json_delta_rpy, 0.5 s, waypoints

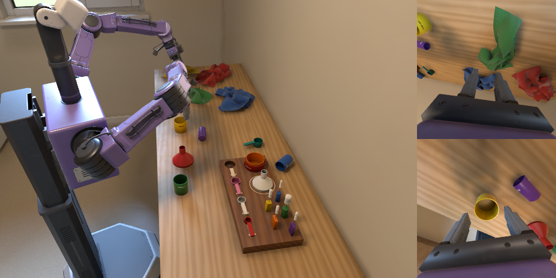R 466 111 90, 0 0 -100, 38 -92 0, 76. L 594 374 178, 30 -30 -91, 45 88 -15, 37. Base. Camera 69 -991 844, 35 71 -61, 90 -45 0

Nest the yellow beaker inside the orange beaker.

{"right": {"position": {"x": 0.0, "y": 0.0, "z": -32.0}}, "left": {"position": {"x": 0.3, "y": 0.0, "z": -0.2}}, "base": {"forward": 0.0, "left": 0.0, "turn_left": 0.1}}
